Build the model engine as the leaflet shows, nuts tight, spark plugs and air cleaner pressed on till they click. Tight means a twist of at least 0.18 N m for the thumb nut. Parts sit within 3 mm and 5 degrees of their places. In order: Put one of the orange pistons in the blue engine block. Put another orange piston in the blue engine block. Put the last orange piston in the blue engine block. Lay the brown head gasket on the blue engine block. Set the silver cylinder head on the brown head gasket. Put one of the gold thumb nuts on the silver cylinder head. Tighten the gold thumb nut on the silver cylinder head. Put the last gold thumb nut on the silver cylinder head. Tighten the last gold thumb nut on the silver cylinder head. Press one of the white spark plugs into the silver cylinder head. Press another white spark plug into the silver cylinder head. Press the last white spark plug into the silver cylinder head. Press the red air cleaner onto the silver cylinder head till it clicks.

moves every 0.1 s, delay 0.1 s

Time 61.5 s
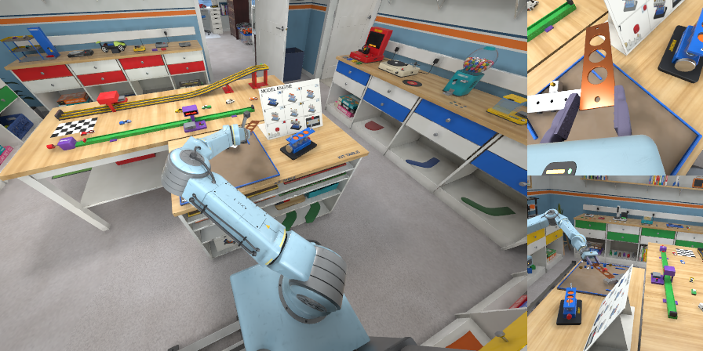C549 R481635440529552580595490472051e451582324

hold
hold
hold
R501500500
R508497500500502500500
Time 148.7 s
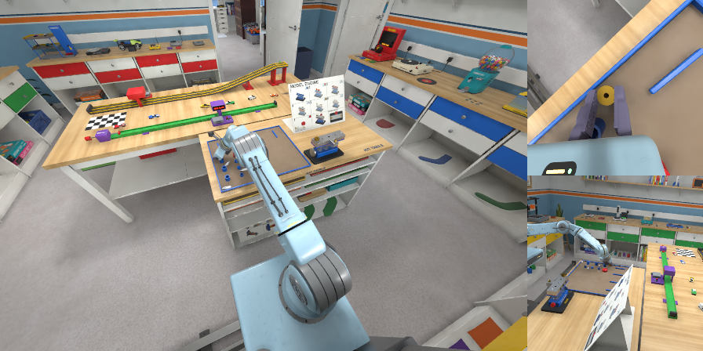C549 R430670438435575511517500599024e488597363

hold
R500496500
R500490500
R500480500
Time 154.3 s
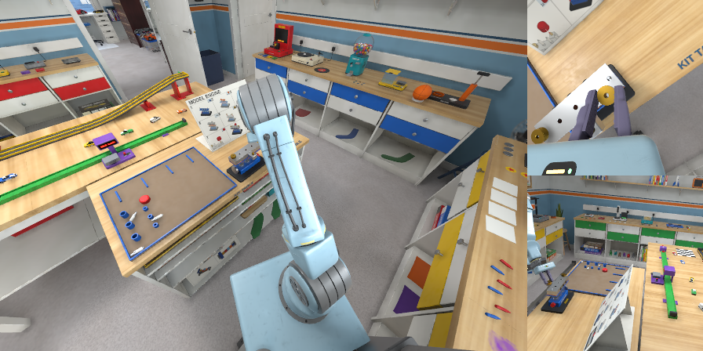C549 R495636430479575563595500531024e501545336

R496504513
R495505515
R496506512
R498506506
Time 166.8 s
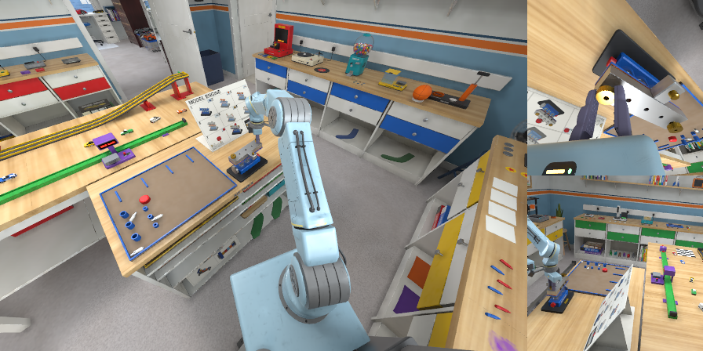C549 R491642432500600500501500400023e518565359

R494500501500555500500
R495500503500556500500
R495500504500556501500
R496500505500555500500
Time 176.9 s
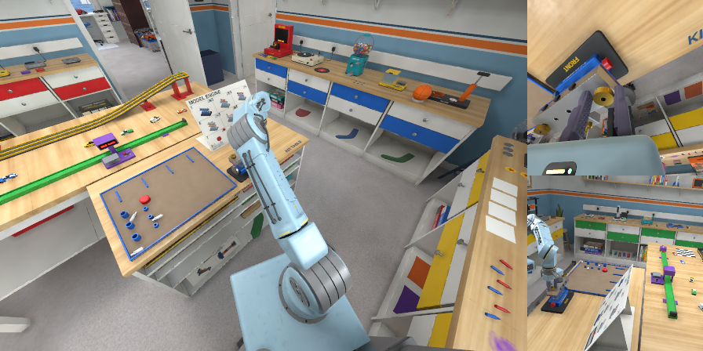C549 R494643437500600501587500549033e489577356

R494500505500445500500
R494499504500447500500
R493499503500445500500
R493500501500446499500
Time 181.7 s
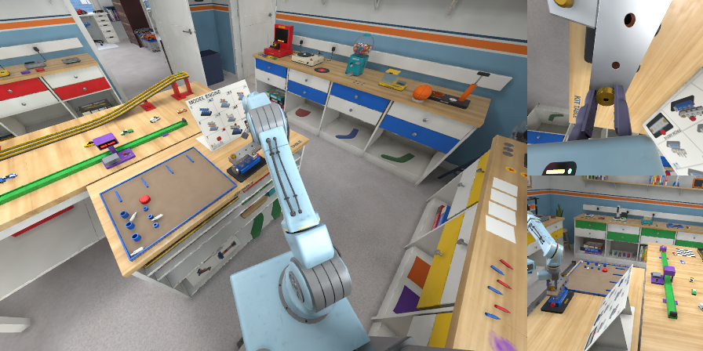C549 R488643435500600501406500533024e502569358

R504500506500558500500
R505500505500558500500
R506500503500559500500
R507500502500559500500
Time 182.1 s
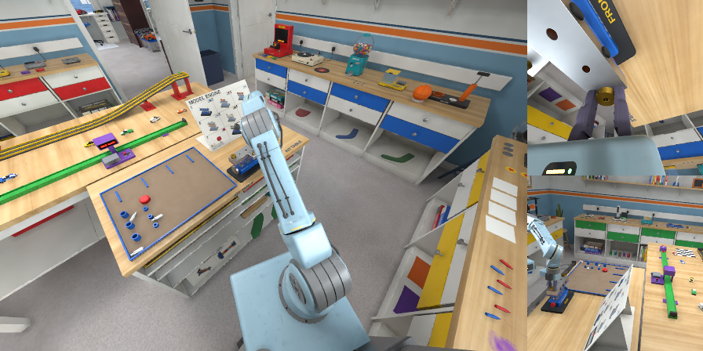C549 R489643437500600500466500594024e498573358

R507500501500558500500
R507500499500558500500
R507501498500558500500
R506501496500559500500
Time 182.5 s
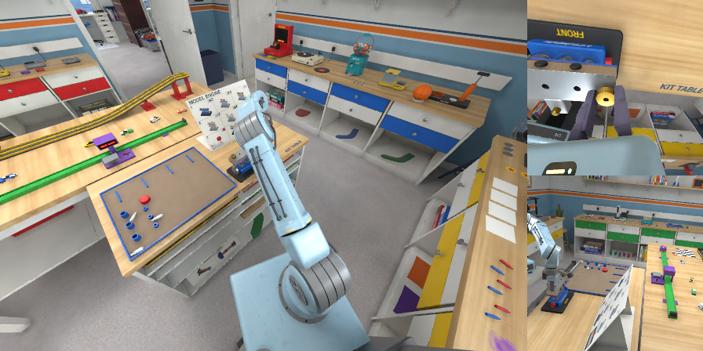C549 R492643438500600500551500586024e494576358

R505501495500558500500
R504501494500558500500
R502501493500558500500e481510494
R501501493500558500510
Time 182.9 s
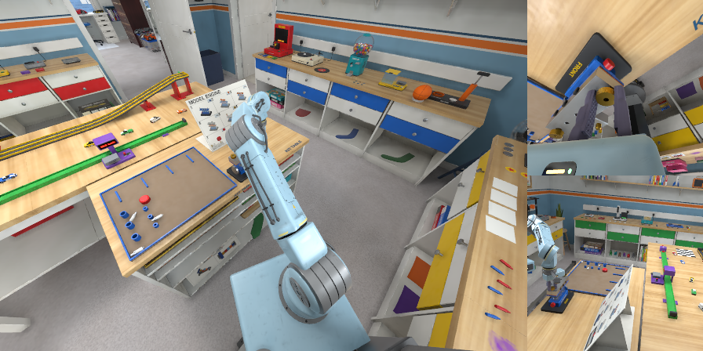C549 R494643436499600500599501515024e488578356

R500501495500543500509
R500501497500521500500
hold
hold
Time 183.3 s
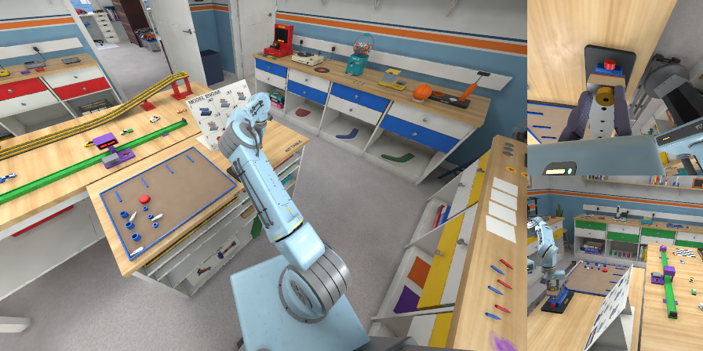C549 R494643434499600501593501464034e482581354

R500500500
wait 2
R502500502500476500500
R503500505500453500500
R501500507500443500500
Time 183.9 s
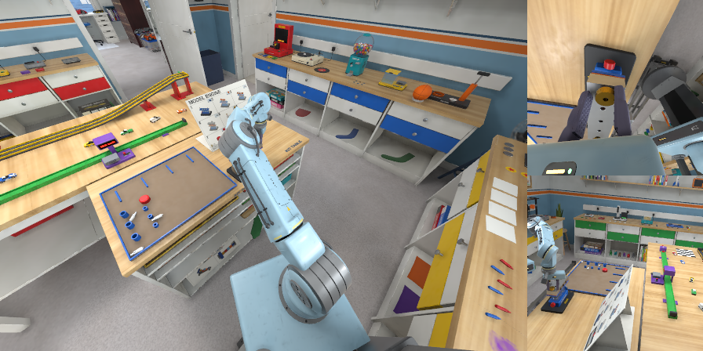C549 R494643434499600500597501478034e483581355

R498500507500443500500
R497499507500443500500
R496499507500442500500
R494500505500442500500
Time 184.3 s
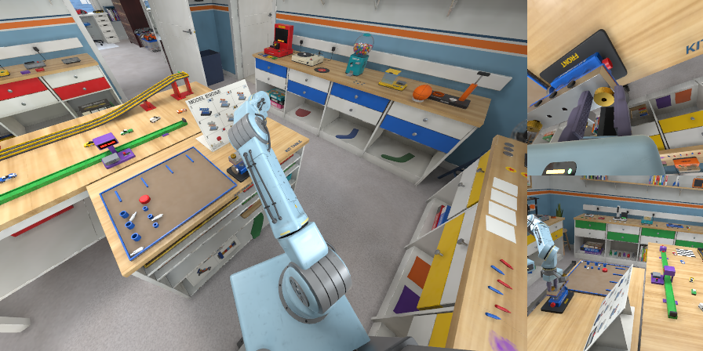C549 R494643437499600500580500559034e491577357

R493500504500443500500
R493500502500443500500
R492500501500442500500
R492500498500442500500
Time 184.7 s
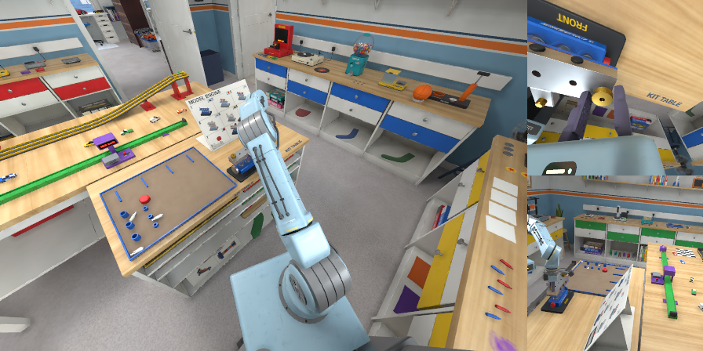C549 R491643439499600500506500600034e496576359

R493500497500442500500
R494500496500443500500
R495500494500442500500
R496500493500443499500
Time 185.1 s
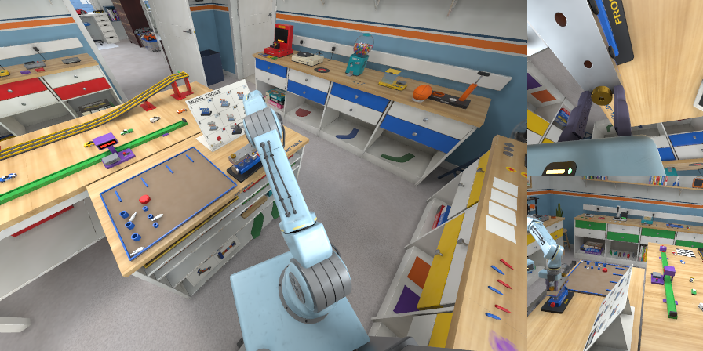C549 R488643438499600500427499568034e500573359

R497499492500442500500
R499500492500443500500
R502500493500443500500
R503500493500443500500
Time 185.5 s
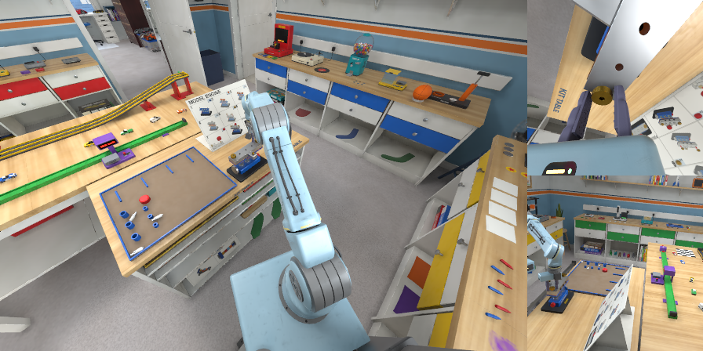C549 R487643434499600500401499488034e505569358

R504500493500443500500
R506499494501443500500
R507500496501445500500
R507500498500446500500
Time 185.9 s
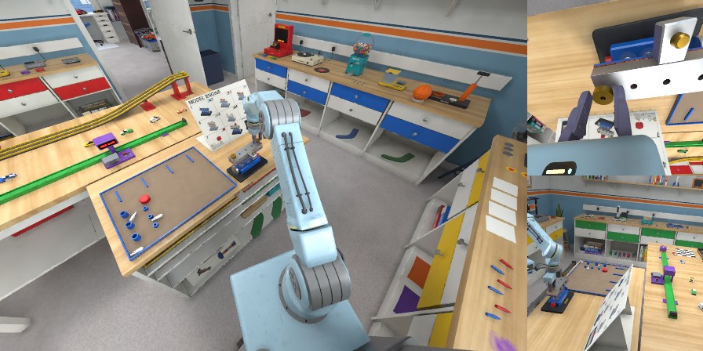C549 R488643432500600500436500423034e512565358

R507500499500446500500
R507501500500446500500
R507500502500447500500
R506500504500448500500
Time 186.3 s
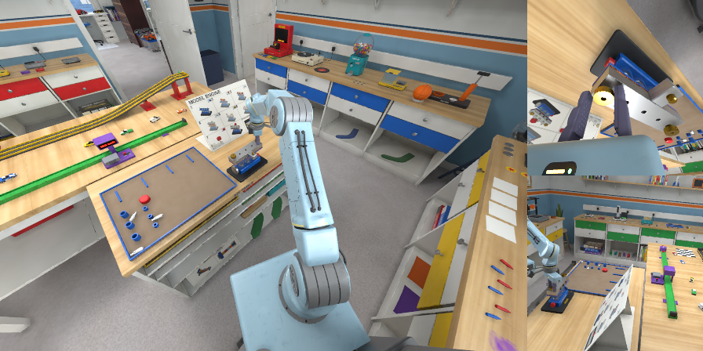C549 R492643431499600500524501403034e519564359

R505500506500449500500
R503500505500456500486
R500501503500476500500
hold
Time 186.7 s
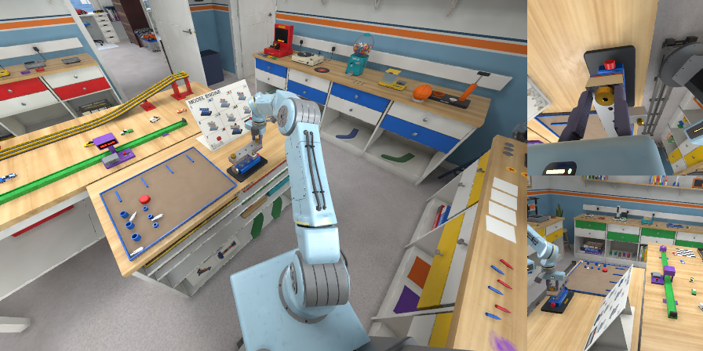C549 R493643433499600500584501445031e524567362

hold
hold
R500500500500500500492
hold
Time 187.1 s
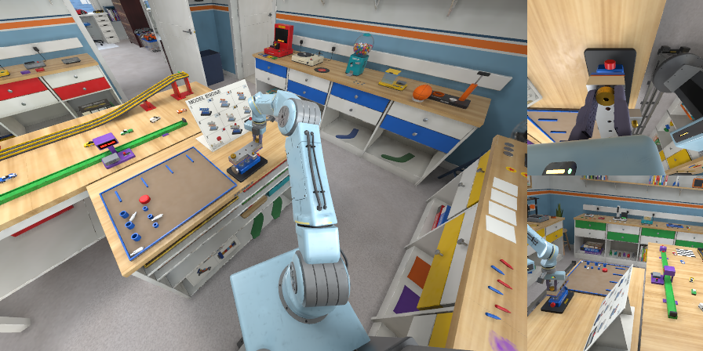C549 R493643433500600500587501450024e525567362

hold
R498500498500522500500
R497500496500543500500
R496500497500551500500
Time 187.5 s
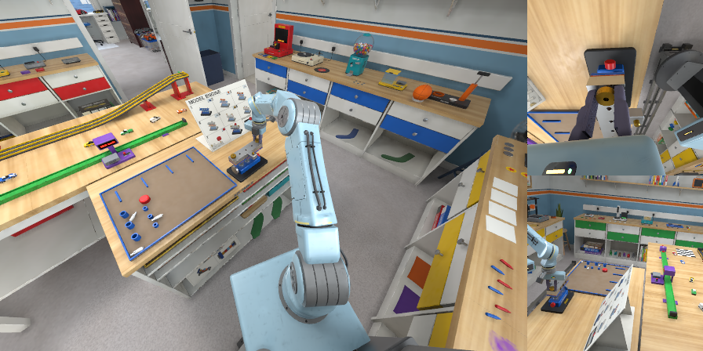C549 R493643433499600500580501439024e524567362

R495500497500552500500
R495500498500552500500
R494500499500553500500
R494500500500553500500
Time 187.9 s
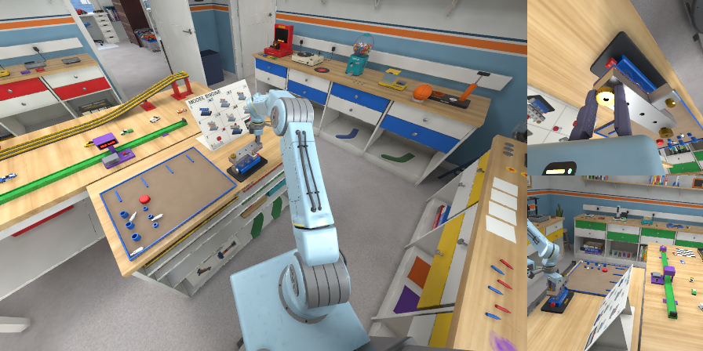C549 R491643432499600500513500401024e518565360

R494500502500554500500
R494500503500556500500
R495500504500556500500
R496500505500556500500
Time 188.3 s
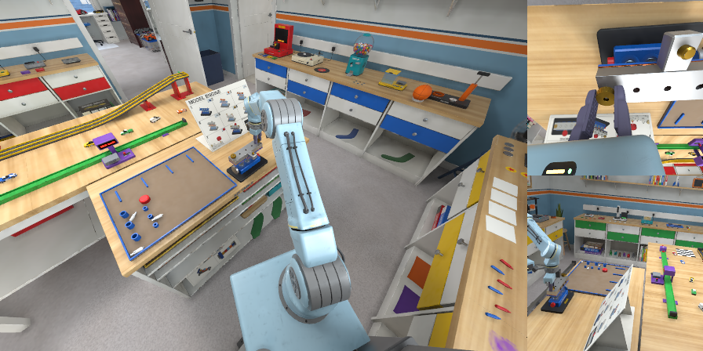C549 R489643432499600500445500416024e511565358

R497500506500556500500
R498500506500556500500
R499500506500555500500
R500500506500555500500
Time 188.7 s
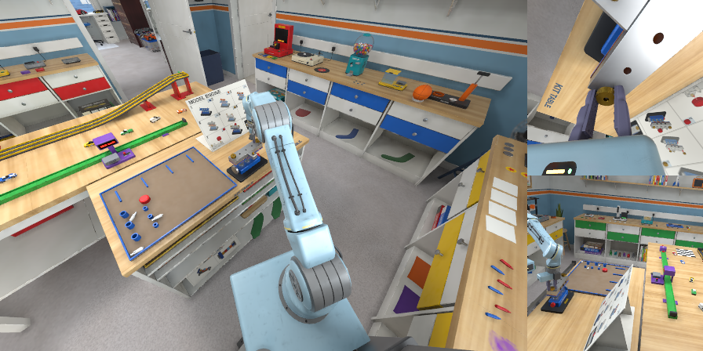C549 R488643434500600500400500497024e505568358

R502500506500557500500
R503500506500556500500
R503500504500545500500
R502500503500532500500
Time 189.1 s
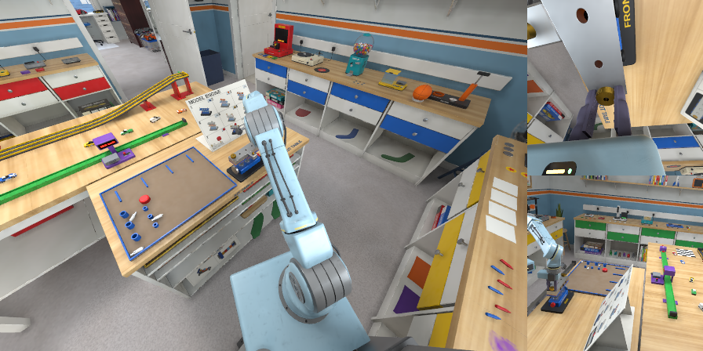C549 R489643437500600500431500572024e500572359

R502500502500524500500
R502500502500523500500
R502500502500523500500
R502500502500523500500
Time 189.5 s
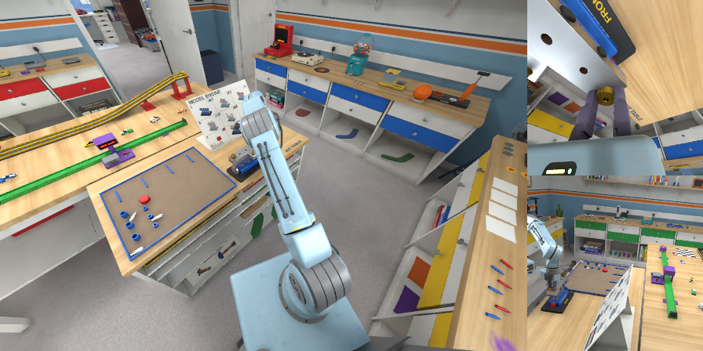C549 R490643437500600500467500595024e498574359

R502500501500523500500
R502500501500522500500
R502500501500522500500e493504499
R502500501500522500500
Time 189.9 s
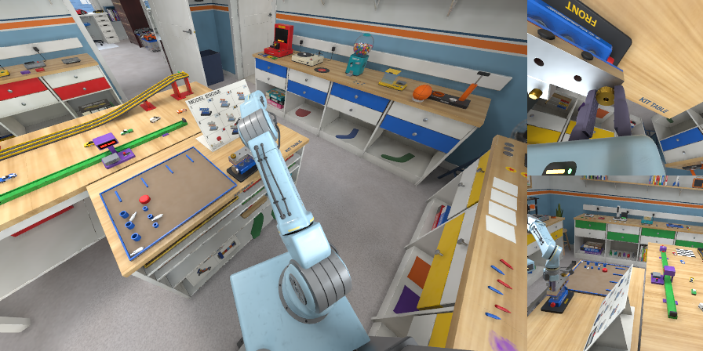C549 R491643438500600500502500600024e496575359

R502500500500523500500
R503500500501523500500
R503500500501522500504
R503500500500522500500
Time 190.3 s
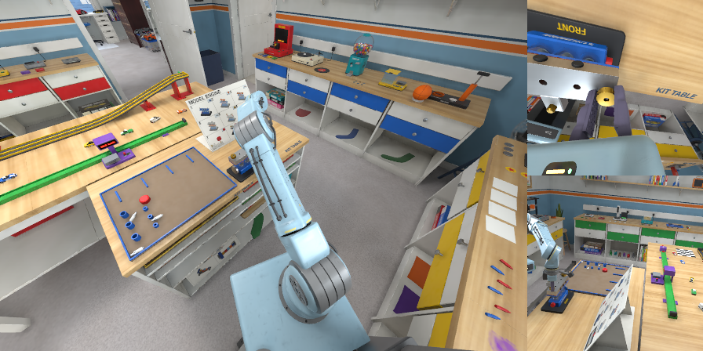C549 R491643438500600500536500593023e493576358

R502500500500517500500
R502500500500511500500
R500500500500498500500
hold
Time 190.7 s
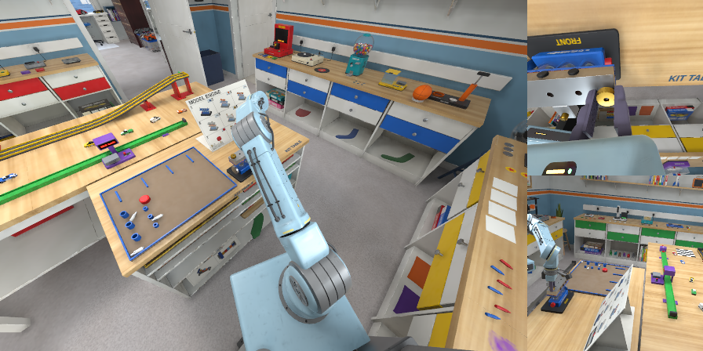C549 R492643437500600500558500582023e492577358

hold
hold
hold
R501500500500505500500
R501500500500510500500
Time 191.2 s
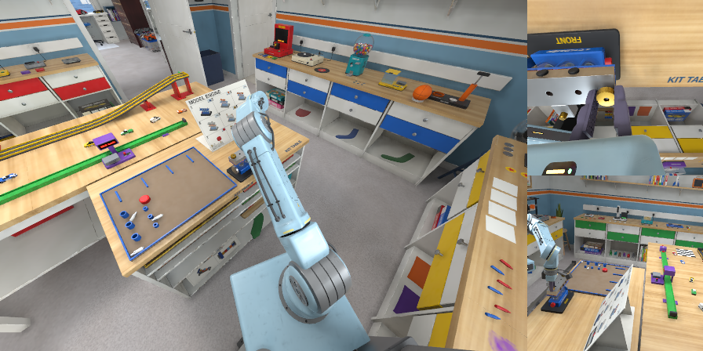C549 R492643437500600500554500584023e492577358

R501499500500512500500
R501499499500512500500
R501499500500508500500
hold
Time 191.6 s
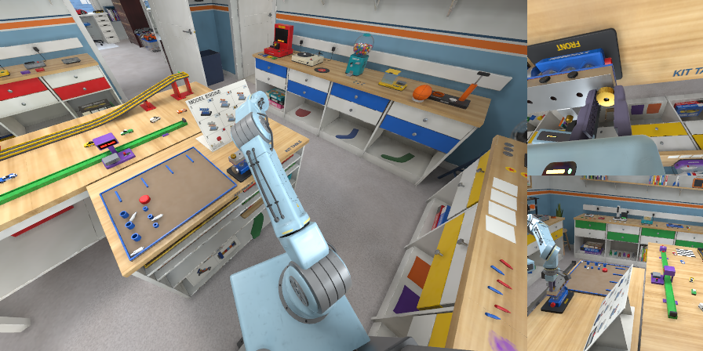C549 R492643437500600500566500575023e491577357

hold
R500499500500502500510
hold
hold
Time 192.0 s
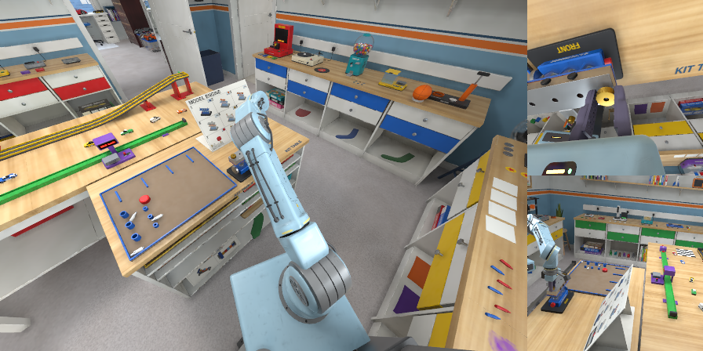C549 R493643437500600500568500573028e491577357

hold
R501500500
R501499501
R501498501
R501499501
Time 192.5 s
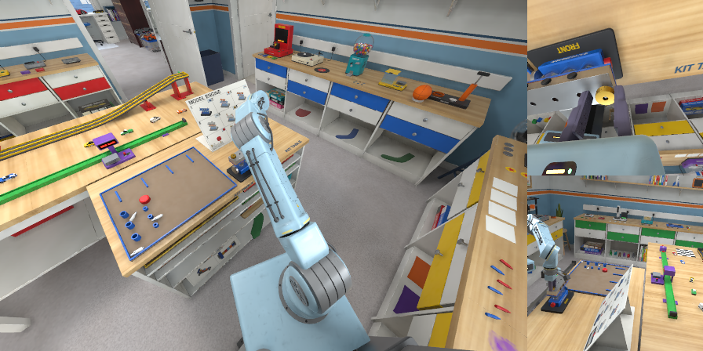C549 R493643438500600500568500573033e491577358

hold
hold
hold
R500495500
R500489500
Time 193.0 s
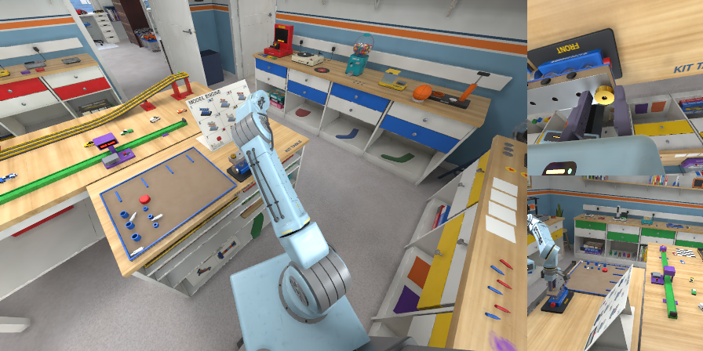C549 R493643438500600500568500573033e492577358

R498481498500498500500
R495476495500493500485
R487476488499483501500
R479481480498474502500
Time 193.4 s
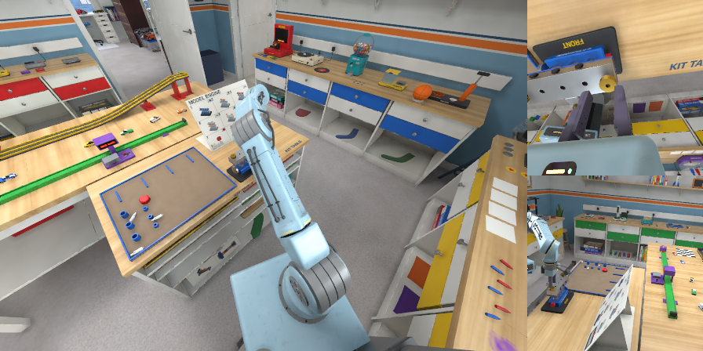C549 R492637437500600500566500575033e492573356

R471487473498464504500
R466492468499456504500
R464496465499453505500
R462498465499453505500
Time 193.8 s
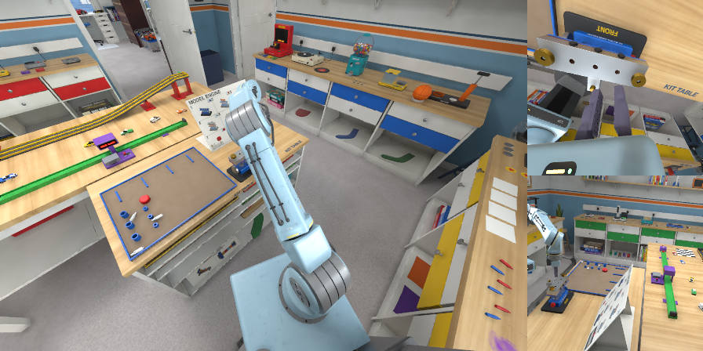C549 R481629425496600497518504598018e490563348

R463501465500453506500
R463503465500453506500
R464504465501453507500
R464505466502454508500
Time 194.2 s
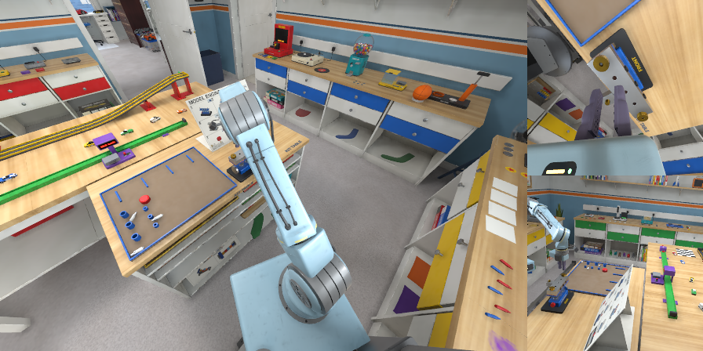C549 R464629410491599492449502586018e489554339

R464506465502454508500
R463508465503454508500
R463510465503454509500
R463510465504453510500
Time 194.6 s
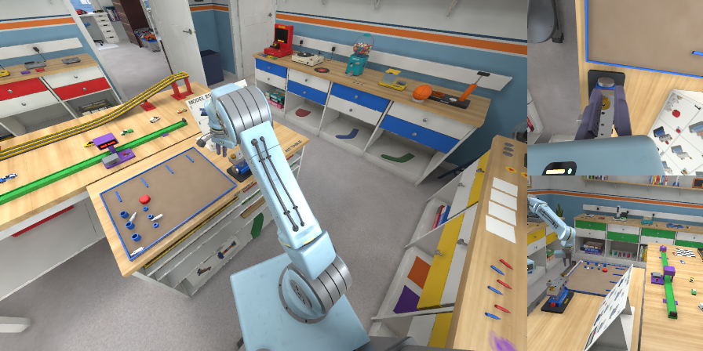C549 R449632394486598488406491532018e490549334

R464511466505454510500
R464512466505455511500
R464514465505454511500
R464516466506455512500
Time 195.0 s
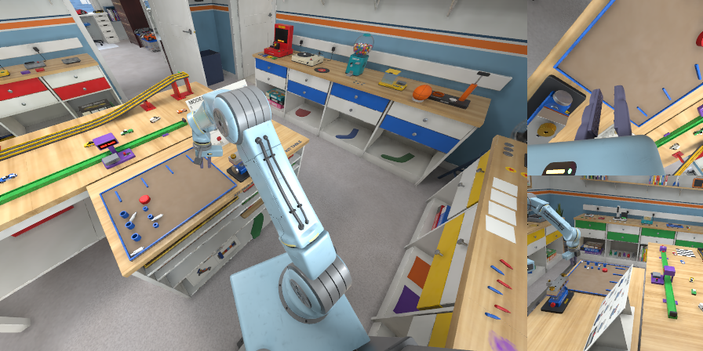C549 R433637379481597483410476463018e489549334

R463517465507455513500
R463518465508455513500
R463519465508455514500
R463521464509455514500
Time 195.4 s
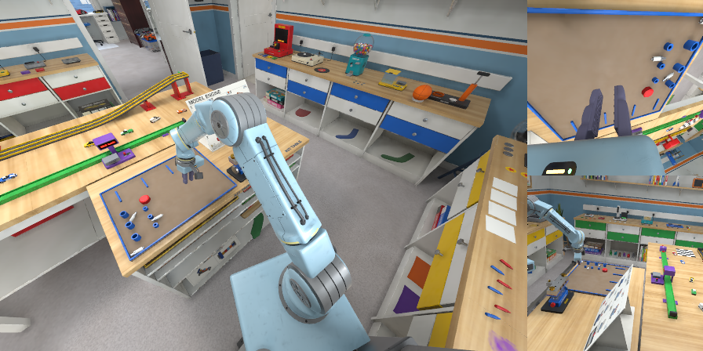C549 R417644363477595478460470413018e486553336

R464523465510456515500
R464526465510457515500
R466526468509460515500
R470524472508464513500
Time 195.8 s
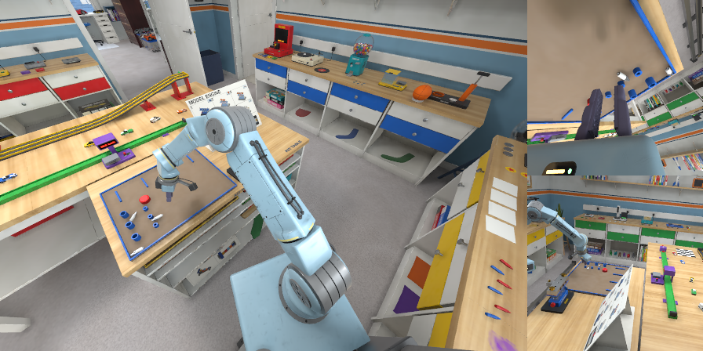C549 R401655348472593474530483406018e480562340

R478519480507474510500
R486513487505484507500
R494505494502492504500
hold
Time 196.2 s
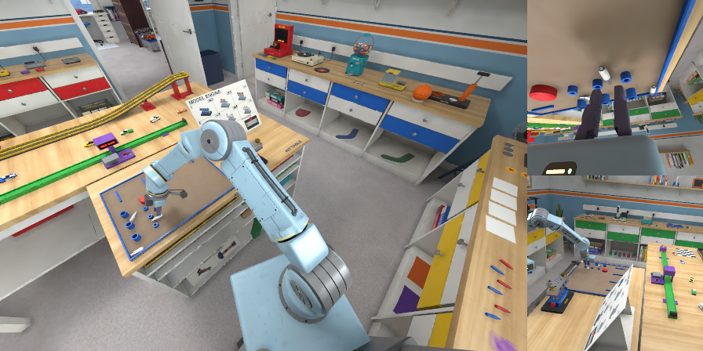C549 R391663338469591471567499426018e474571342

R500500501
R500500500
R500501500
R499502501
R499504502
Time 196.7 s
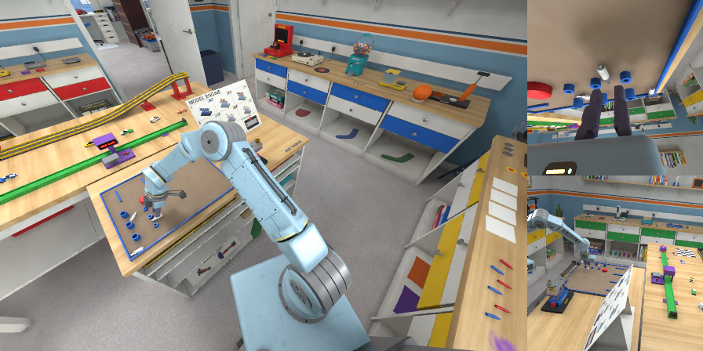C549 R390663337469590471569500427018e474572343

R498508503
R498512503500500499500
R498515501
R499514501
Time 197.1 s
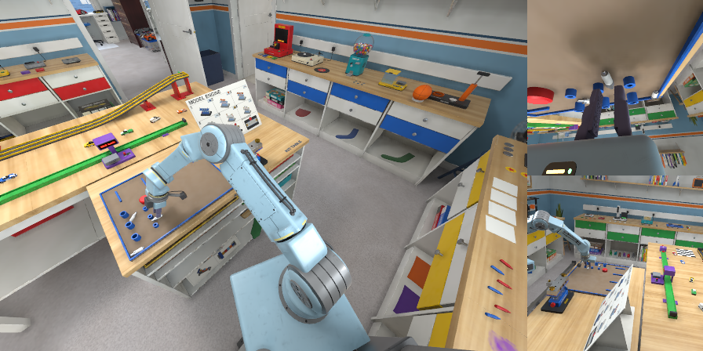C549 R389667338469591471569500427018e472575343

R500511501
R500508501
hold
hold
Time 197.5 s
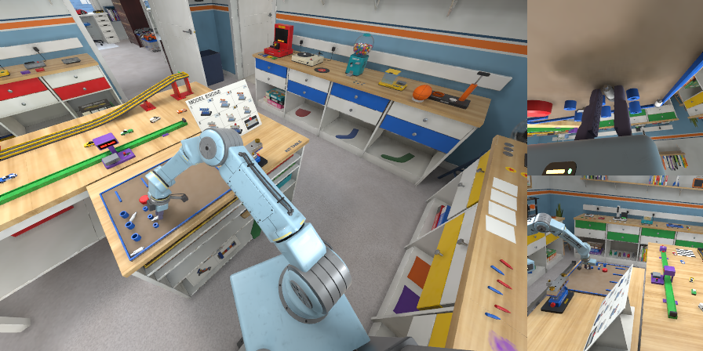C549 R389672339470591471569499427018e471578344

R500501500500500500482
hold
hold
R500500499500500500500
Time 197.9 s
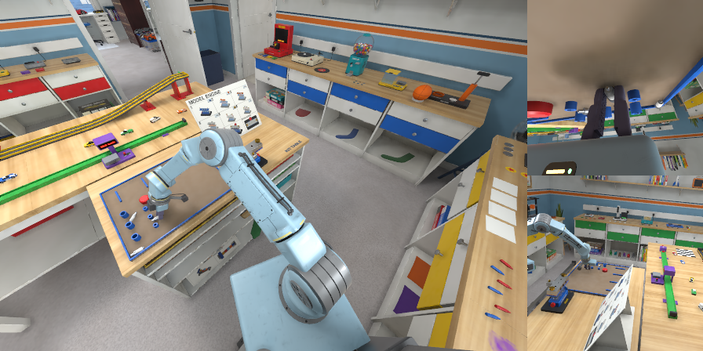C549 R389672339469591471569500427012e471579344

hold
hold
hold
hold
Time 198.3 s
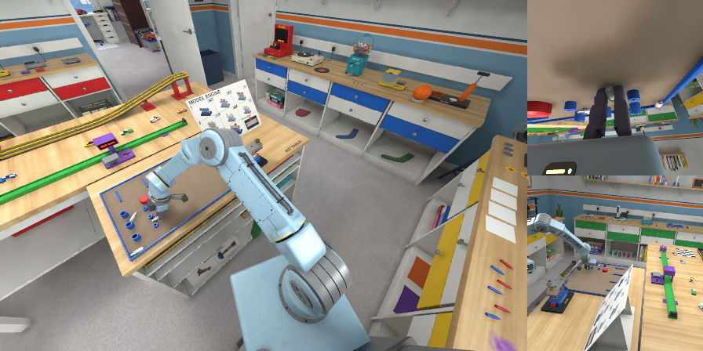C549 R389672339469591471569500427011e471578344

R501496501
R503490503502499501500
R511482510507497502500
R521477518512494503500
R533475528518490504500
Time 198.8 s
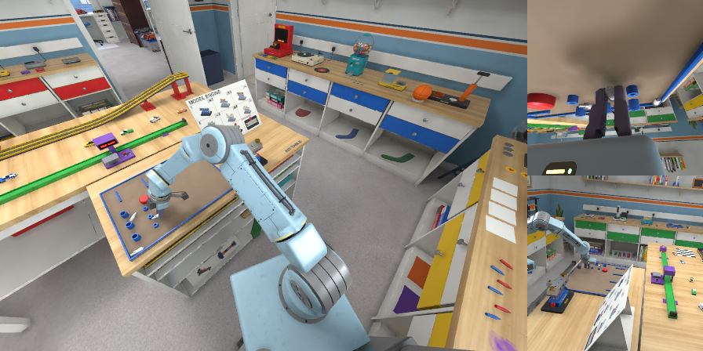C549 R391668341469591475570504429011e474574344

R540476535522487505500
R544477539525486504500
R545477540526486503500
R545477539526486502500
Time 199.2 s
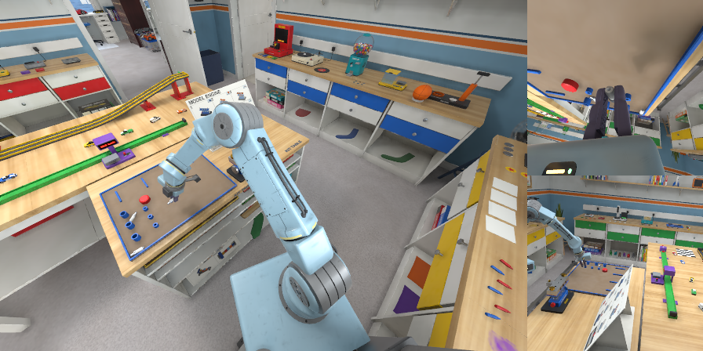C549 R408657355464593499580530448011e486557340

R545477539526486501500
R544476539526487499500
R543477538525488498500
R540479534523489497500
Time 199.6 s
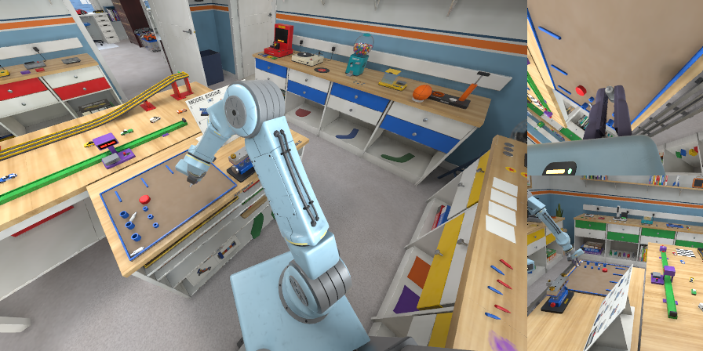C549 R425648371460589523586545477011e496543331

R536481531521491497500e491486471
R535480530521491497500e492490477
R539479534523491495500e494494483
R543476537526491494500e493497488
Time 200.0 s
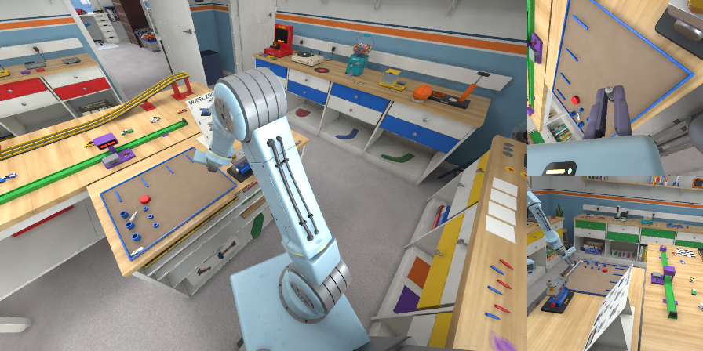C549 R444638387457576548589544510011e495536319

R545475539527492493500e493500494
R545475538527492492500e495503501
R545476538527493491500e497506507
R543479536525494491500
